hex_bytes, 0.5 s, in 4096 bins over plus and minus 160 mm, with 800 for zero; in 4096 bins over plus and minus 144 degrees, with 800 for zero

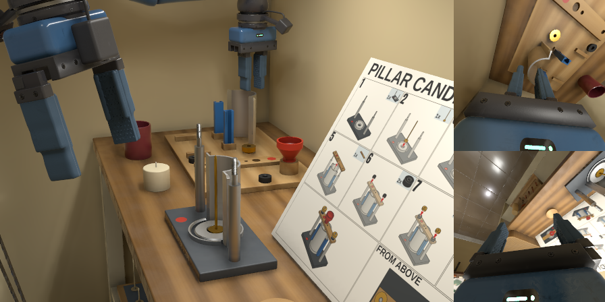R -125 172 523, 24 97 -6, 37 -3 93, 94. L 55 265 1246, 0 100 0, -84 0 -55, 26. Base. Camera 1254, 0 32 95, 100 0 0

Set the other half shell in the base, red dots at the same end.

8008008008008008000007FE8069E6800800800FF4800800800
